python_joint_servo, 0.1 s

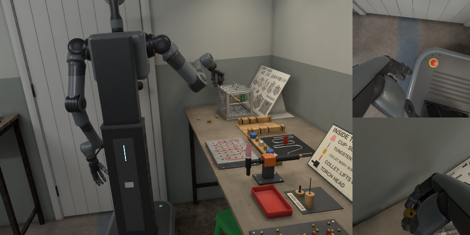R joints 0 37 11 99 9 -79 49, 504 -565 985, 1 0 -100, 60 -80 0, 16, tips 17 30 123, 25 62 124, 6 63 125, -13 42 57. L joints -30 8 -16 63 26 -35 40, 70 200 540, -40 -65 -65, -46 -47 75, 96, tips 17 13 122, 29 -106 123, 6 -107 125, -18 -107 121. Torso joints 779. Base. Camera -1501 -318 1440, 95 3 -32, 1 -100 -7
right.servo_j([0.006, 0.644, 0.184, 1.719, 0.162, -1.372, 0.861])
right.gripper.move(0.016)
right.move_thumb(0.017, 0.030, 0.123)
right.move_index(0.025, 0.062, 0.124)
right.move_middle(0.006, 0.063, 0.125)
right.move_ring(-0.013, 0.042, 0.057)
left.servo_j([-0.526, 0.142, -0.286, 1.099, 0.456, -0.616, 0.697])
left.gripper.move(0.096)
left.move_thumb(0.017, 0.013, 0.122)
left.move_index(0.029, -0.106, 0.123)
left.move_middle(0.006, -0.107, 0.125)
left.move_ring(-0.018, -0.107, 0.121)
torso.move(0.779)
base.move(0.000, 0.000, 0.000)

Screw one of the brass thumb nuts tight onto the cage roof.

right.servo_j([-0.031, 0.670, 0.256, 1.856, 0.213, -1.491, 0.829])
right.gripper.move(0.002)
right.move_thumb(0.018, 0.043, 0.119)
right.move_index(0.025, 0.056, 0.122)
right.move_middle(0.006, 0.056, 0.122)
left.servo_j([-0.526, 0.142, -0.286, 1.098, 0.457, -0.614, 0.696])
